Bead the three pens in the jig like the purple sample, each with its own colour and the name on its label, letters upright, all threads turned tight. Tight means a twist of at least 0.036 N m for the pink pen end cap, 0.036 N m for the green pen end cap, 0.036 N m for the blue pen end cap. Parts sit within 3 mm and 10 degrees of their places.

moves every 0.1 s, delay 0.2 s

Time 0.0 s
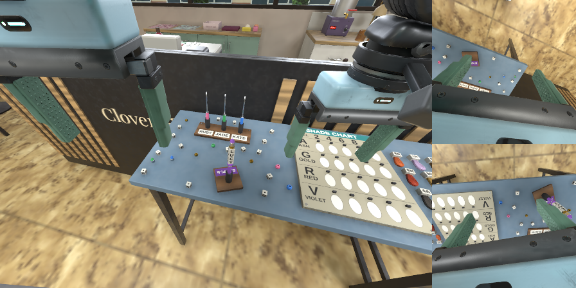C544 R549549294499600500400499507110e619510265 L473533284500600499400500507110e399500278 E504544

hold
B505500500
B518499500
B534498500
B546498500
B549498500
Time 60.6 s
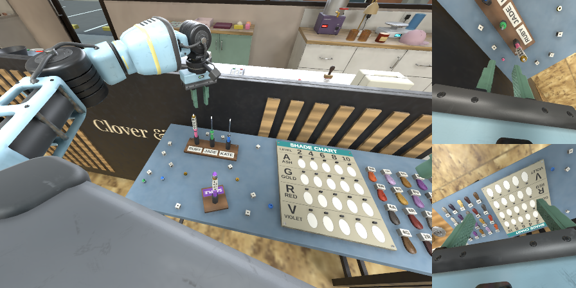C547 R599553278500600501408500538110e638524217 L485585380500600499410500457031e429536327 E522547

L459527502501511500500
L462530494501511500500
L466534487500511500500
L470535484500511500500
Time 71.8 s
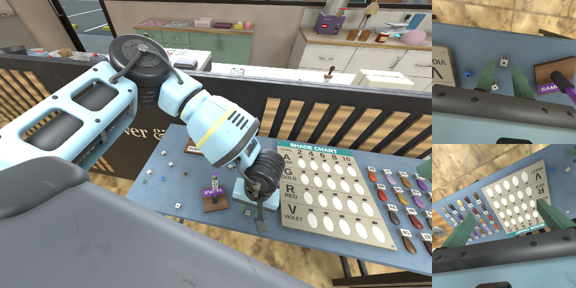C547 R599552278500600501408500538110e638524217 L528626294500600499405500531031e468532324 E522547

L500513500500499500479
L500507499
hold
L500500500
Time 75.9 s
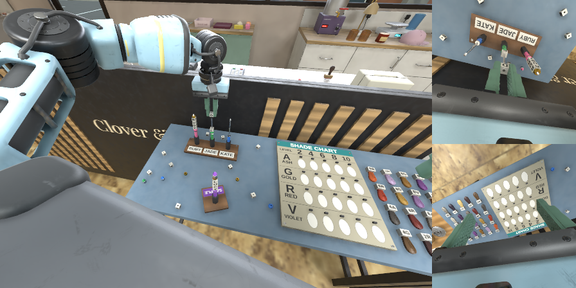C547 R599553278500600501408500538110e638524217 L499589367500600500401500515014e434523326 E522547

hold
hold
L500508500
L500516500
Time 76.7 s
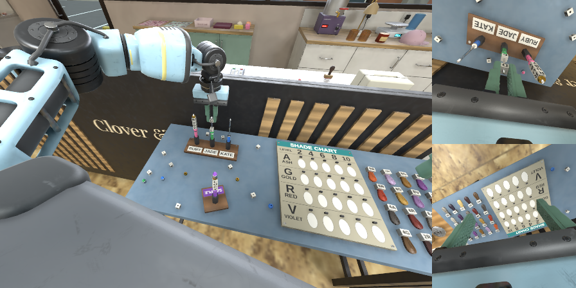C547 R599553278500600501408500538110e638524217 L499598367500600499401500515014e435528327 E522547

L500508500
L500503500500500500517
hold
hold
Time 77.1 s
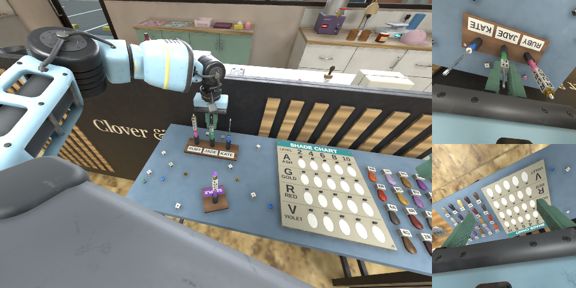C547 R599552278500600501408500538110e638524217 L499603367500600500401500515014e435529327 E522547

hold
hold
hold
L498489494
L494480486500501500500
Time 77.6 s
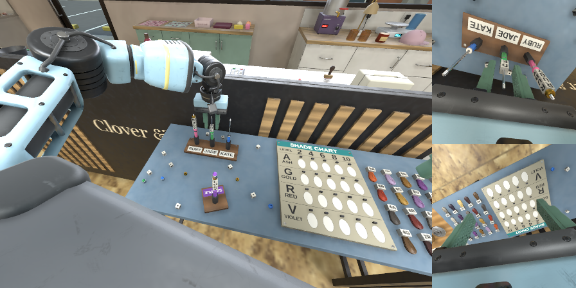C547 R599552278500600501408500538110e638524217 L499604367500600500401500515031e435529327 E522547

L488486471500502500500
L482500457500502500500
L480510453500503500500e468494492
L480515453500503500500e472497492
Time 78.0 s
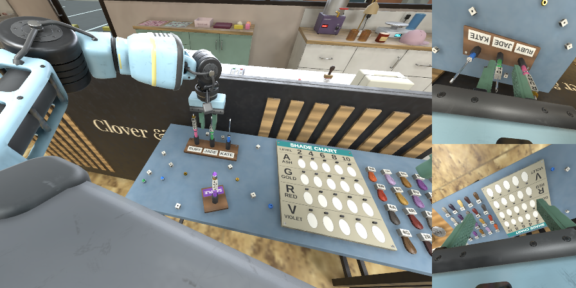C547 R599553278500600501408500538110e638524217 L495598357500600500401500517031e429525325 E522547

L480517452499503500500e475503493
L480518452499503500500e476504493
L481520453499503500500e480506494
L481520455500503500500e482507494
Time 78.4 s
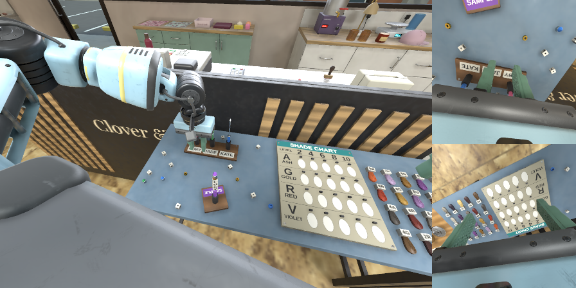C547 R599553278500600501408500538110e638524217 L485606333500600500402500522031e413525321 E522547

L481522454500503500500e485509495
L482524455499503500500e486518497
L482525458499503501500e487524499
L484523463500503500500e491524498
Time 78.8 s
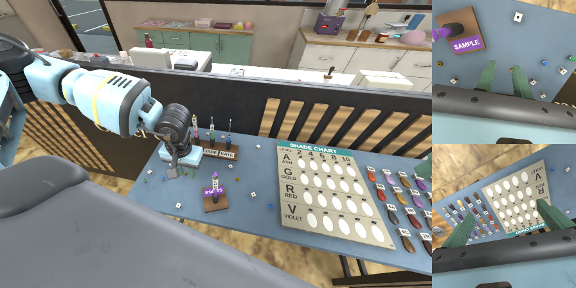C547 R599553278500600501408500538110e638524217 L478615316500600500403500526031e408528320 E522547

L489520472500502500500e493521499
L493516483e495519499
L496510492e497515499
Le499504500
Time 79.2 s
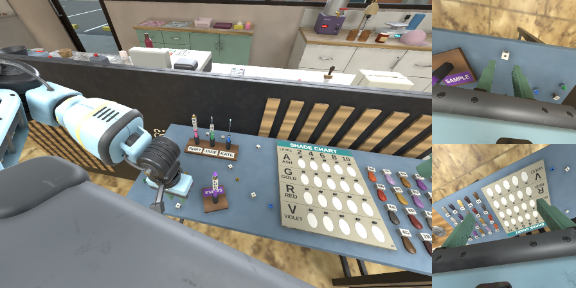C547 R599553278500600501408500538110e638524217 L472625300500600500404500529031e403540319 E522547

L500500500
hold
L500501500
L500509500
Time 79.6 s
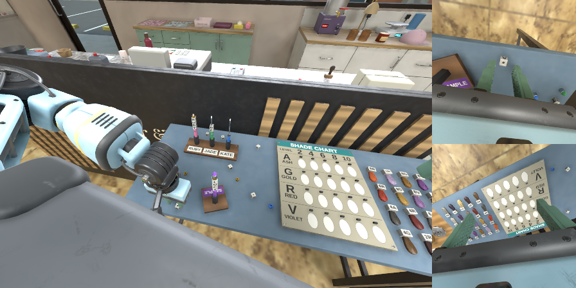C547 R599552277500600501408500538110e638524217 L471625299500600500404500529031e402540318 E522547

L500516500
L501517500
L500514500500500500479
L500507500
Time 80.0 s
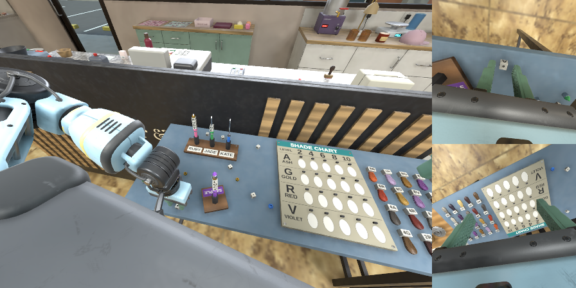C547 R599552277500600501408500538110e638524217 L471629299500600499404500529031e403542319 E522547

hold
hold
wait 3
L502487505
L505474511
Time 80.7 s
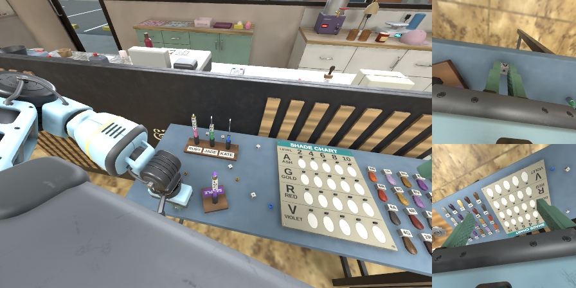C547 R599552277500600501408500538110e638524217 L471632299500600499404500529014e404545319 E522547

L508467521500499500500
L512465530500498500500e501477499
L514465535500497500500e505478500
L515467536500497500500e507481501
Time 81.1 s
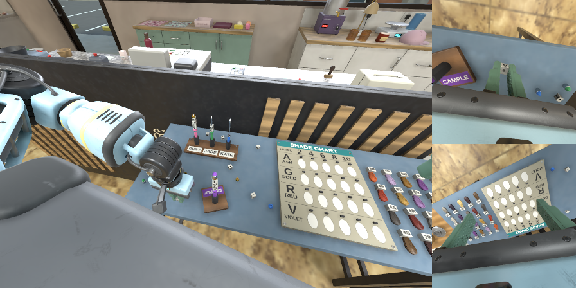C547 R599552277500600501408500538110e638524217 L474621307500600500404500528014e403536318 E522547

L515469537500497500500
L516468539
L516470539500498500500
L516472540500497500500
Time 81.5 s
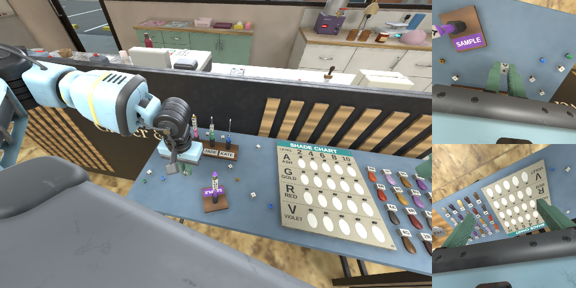C547 R599553278500600501408500538110e638524217 L480608321500600499403500524014e405531319 E522547

L517473541500497500500e521489506
L518474542500498500500e524487506
L517478542501498500500
L517481543501497500500
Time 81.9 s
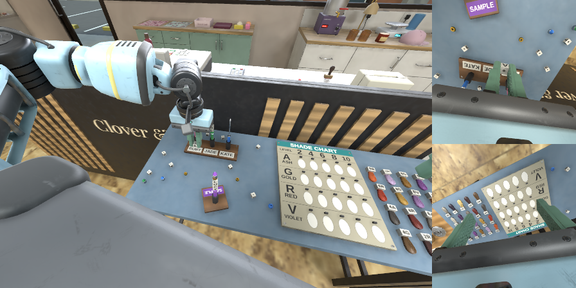C547 R599553278500600501408500538110e638524217 L487595339500600499402500520014e413526321 E522547

L517486542
L516491539501498500500
L512497530501498500500
L508501521
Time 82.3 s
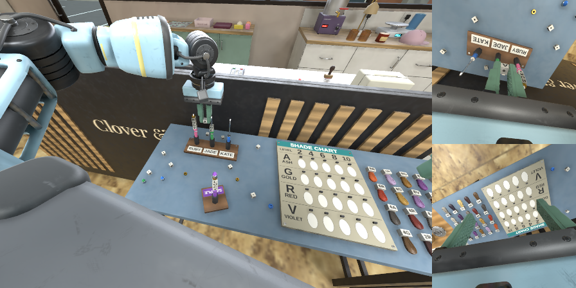C547 R599552277500600501408500538110e638524217 L496586360500600499401500517014e429524325 E522547

L504501510
L501500503
hold
hold
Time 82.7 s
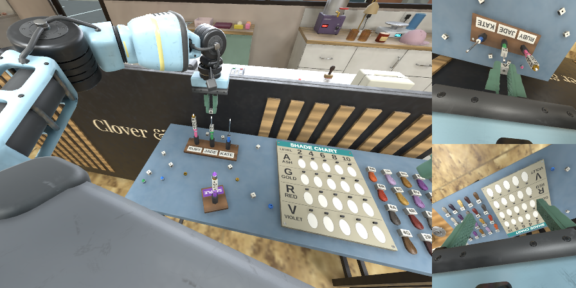C547 R599552277500600501408500538110e638524217 L499585367500600499401500516014e433525326 E522547

L500502500
L500504499
L500505498
L500505498
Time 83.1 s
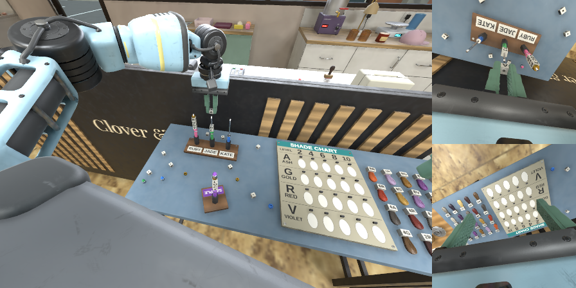C547 R599552277500600501408500538110e638524217 L499586367500600500401500515014e433525326 E522547

L500506498
L500506499
L500505500
L500505500
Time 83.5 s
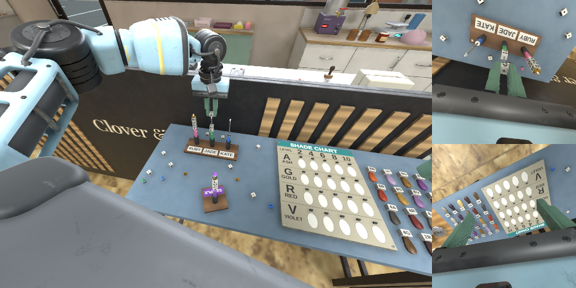C547 R599552277500600501408500538110e638524217 L499589366500600500401500515014e433526326 E522547

L500504500
hold
hold
L500510500e501501500
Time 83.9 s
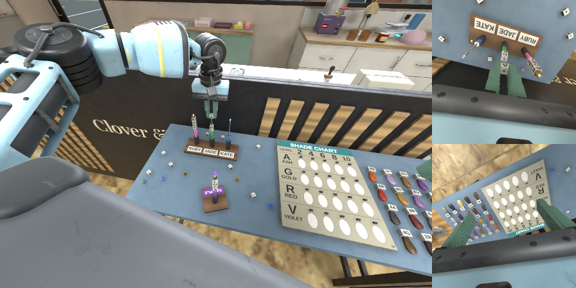C547 R599552277500600501408500538110e638524217 L499590366500600500401500515014e433527326 E522547

L500520500
L500522500
L500519500
L500510500
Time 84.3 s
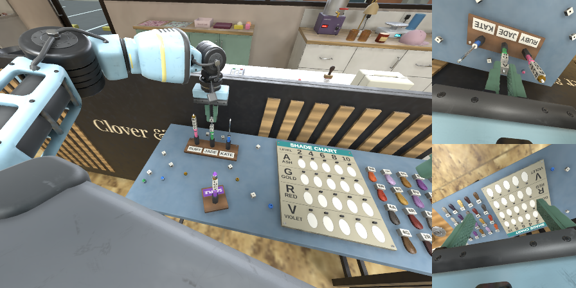C547 R599553278500600501408500538110e638524217 L499596366500600499401500515014e433529327 E522547

L500504500500500500517
hold
hold
hold
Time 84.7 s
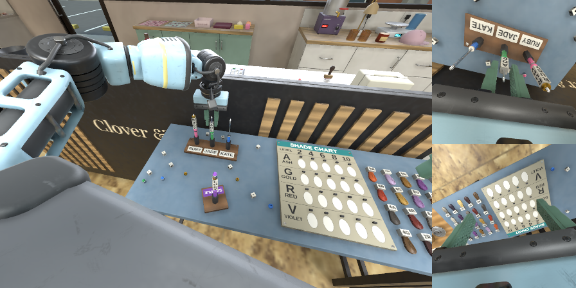C547 R599552278500600501408500538110e638524217 L499600367500600500401500515029e433531327 E522547

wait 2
L499486500
L497471499500498500500
L490462498500492500500
L480462496500488501500
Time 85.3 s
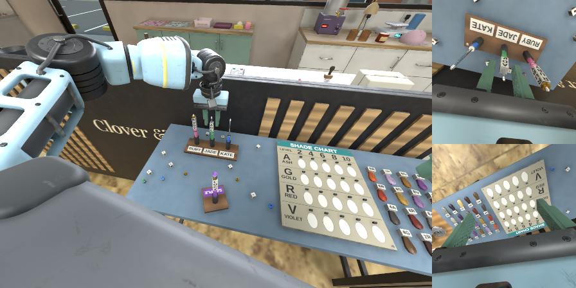C547 R599553278500600501408500538110e638524217 L499598366500600499401500515031e433530327 E522547

L466474494500486500500e468485491
L455492492500486500500e459492489
L452509491499486500500
L454519491500486500500
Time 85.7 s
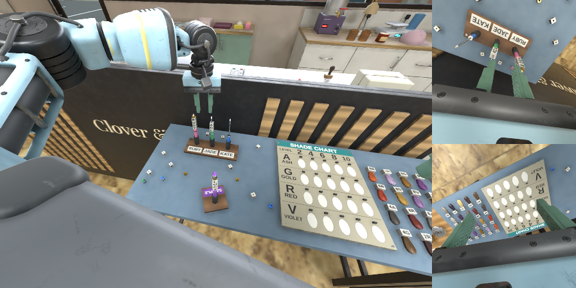C547 R599553278500600501408500538110e638524217 L490583365500600500400500500031e424523324 E522547

L457527492500486500500
L460531493500486500500
L463534493499486501500
L466537493499486501500
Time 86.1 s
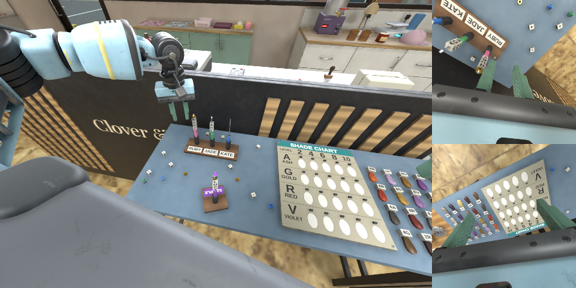C547 R599552278500600501408500538110e638524217 L468592360500600500403500476031e402528316 E522547

L470540494500486500500e478514488
L472542495500486500500e483513490
L479540497500488500500
L484538497500489500500
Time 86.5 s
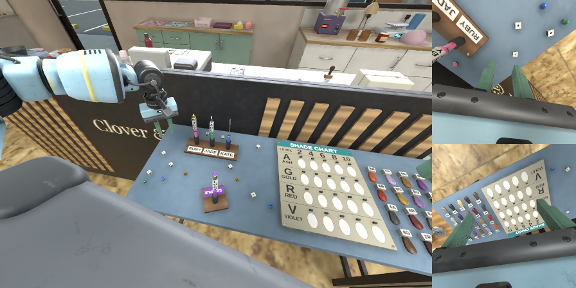C547 R599552278500600501408500538110e638524217 L454607358500600499410499457031e394533313 E522547

L491531498500493500500
L496520500500496500500
L499510500
L500503500
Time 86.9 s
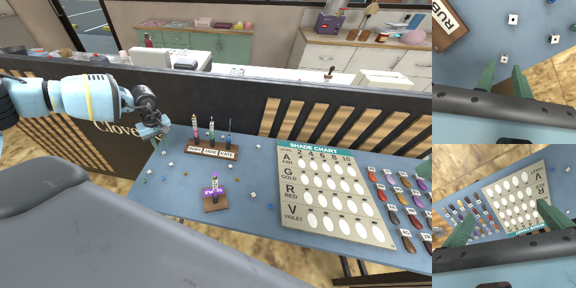C547 R599553278500600501408500538110e638524217 L447624357500600499418499443031e392540311 E522547

hold
hold
L500509500
L500517500
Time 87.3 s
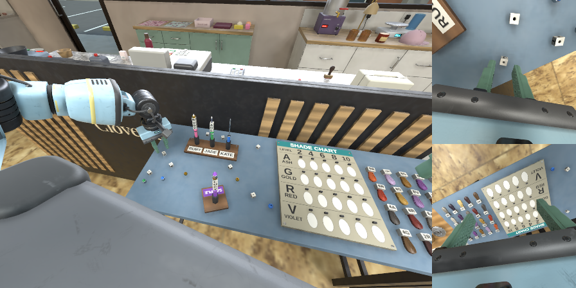C547 R599553278500600501408500538110e638524217 L447626357500600499418499442031e392540312 E522547

L500517500
L501513500501500500479
L500507500
hold
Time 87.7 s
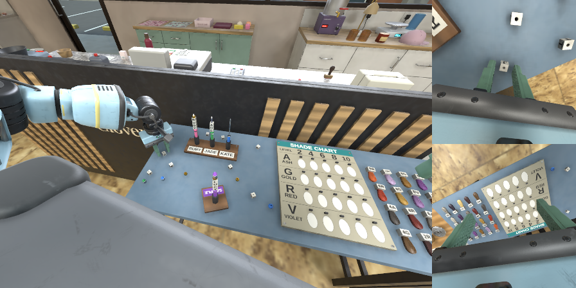C547 R599553278500600501408500538110e638524217 L447632357500600500418500443024e393543313 E522547

L500499500
hold
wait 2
L501486500500502500500
L503470501500505500500e496487497
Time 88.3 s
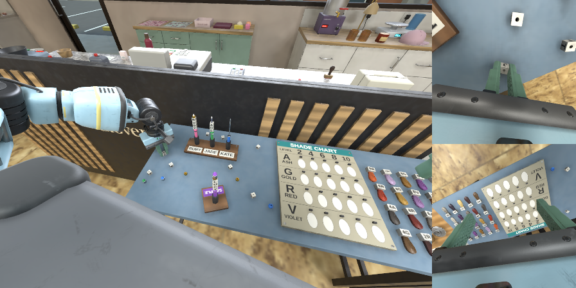C547 R599553278500600501408500538110e638524217 L447633357500600500418500443014e393543313 E522547

L509458502499509500500e500482499
L516453502499513500500e505481502
L523453504500515500500e511483506
L527456506500516501500e516484509
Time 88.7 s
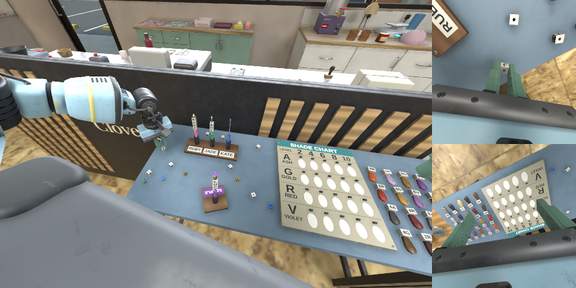C547 R599553278500600501408500538110e638524217 L449621357500600500414500449014e392538312 E522547

L531459507500516500500e521484511
L534461507500516500500e525485512
L538464508500516500500e532484514
L542469508500516500500e536484514
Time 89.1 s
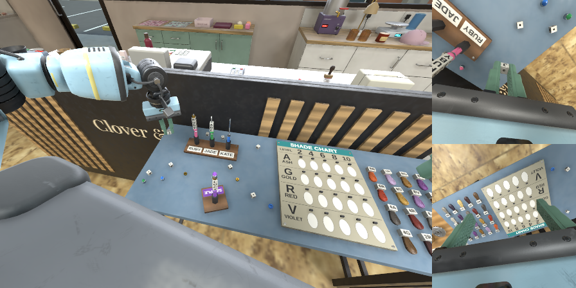C547 R599552277500600501408500538110e638524217 L460601359500600500404500471014e398531315 E522547

L544474509500515500500
L546479510500515500500
L545487509500515500500
L542497508500513500500
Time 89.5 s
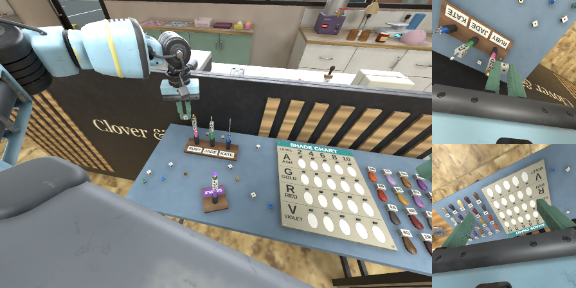C547 R599552277500600501408500538110e638524217 L478587363499600500400499495014e414524321 E522547

L532504506500509500500
L521506505
L510504503501502499500
hold
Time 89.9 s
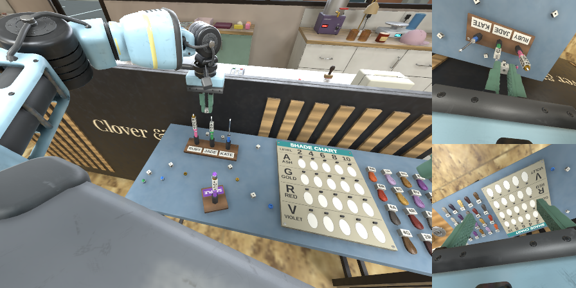C547 R599552277500600501408500538110e638524217 L496584366499600499401499514014e431524325 E522547

hold
hold
L500501500
L500503499
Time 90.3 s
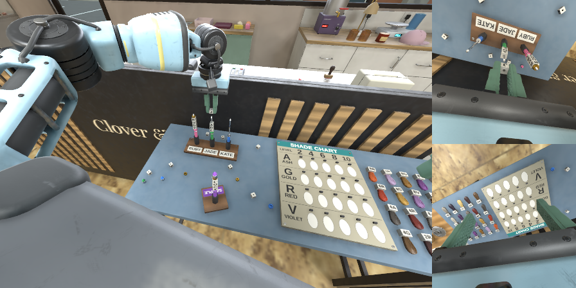C547 R599552277500600501408500538110e638524217 L499585367500600500401500516014e434525326 E522547

L500505498
L500506498
L500506499
L500505500
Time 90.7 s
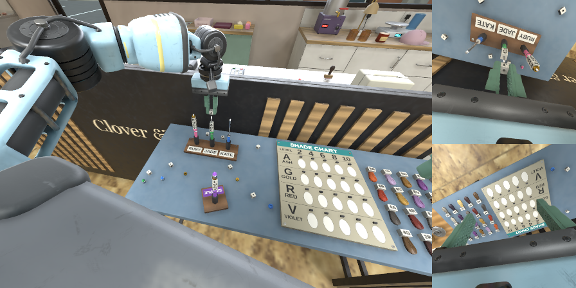C547 R599552277500600501408500538110e638524217 L499587367500600500401500516014e433525326 E522547

L500505500
L500505500
L500505500
hold
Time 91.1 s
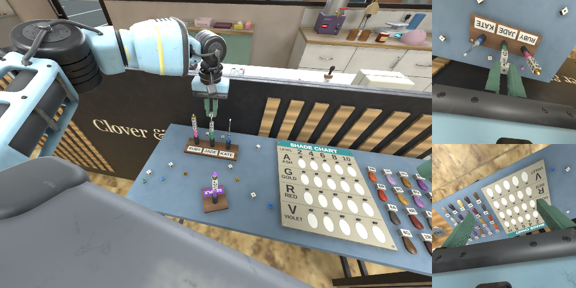C547 R599552277500600501408500538110e638524217 L499589366500600500401500516014e433527326 E522547

hold
hold
L500506500
L500512500
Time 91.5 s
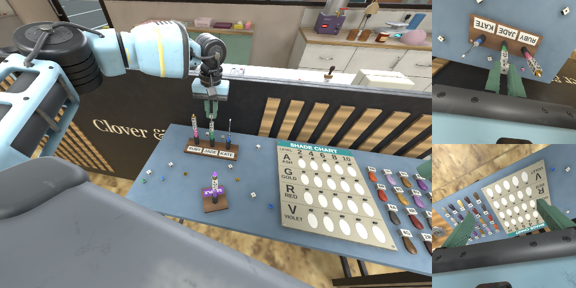C547 R599552277500600501408500538110e638524217 L499590366500600500401500516014e433527326 E522547

L500514500e502503501
L500511500
L500506500
L500504500500500500517
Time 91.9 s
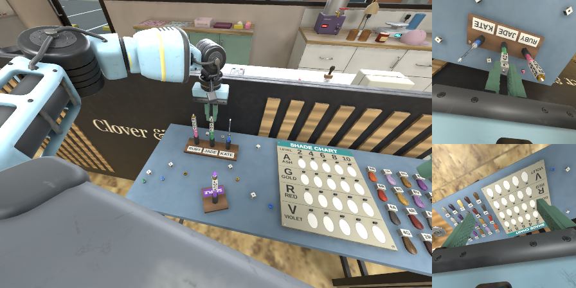C547 R599552277500600501408500538110e638524217 L499595366500600500401500516014e433528326 E522547

L500501500
hold
hold
hold
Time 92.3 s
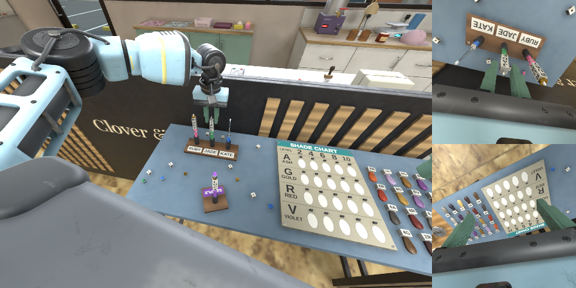C547 R599552277500600501408500538110e638524217 L499597366500600500401500516031e433529327 E522547

hold
L499486499
L497474496
L488480483
L478496470
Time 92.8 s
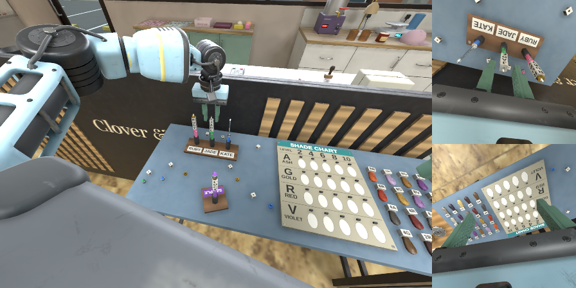C547 R599552277500600501408500538110e638524217 L498591366500600500401500516031e432526326 E522547

L473513466
L474526467e468506493
L477534468e472508493
L479536470
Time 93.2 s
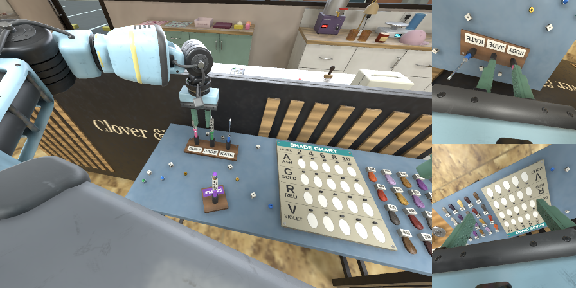C547 R599552278500600501408500538110e638524217 L488595352500600500401500516031e417526323 E522547

L479539471
L479539473
L481538475
L484536478
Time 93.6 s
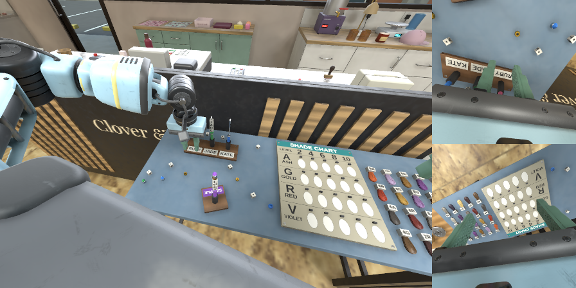C547 R599552278500600501408500538110e638524217 L478612339500600500401500516031e407533320 E522547

L489530485
L494521491e499506500
L497511496
hold
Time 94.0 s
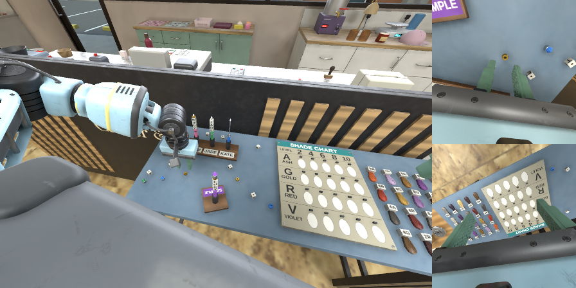C547 R599552278500600501408500538110e638524217 L474624332500600500401500516031e404538319 E522547

hold
hold
L500509500
L500517500
L500518500
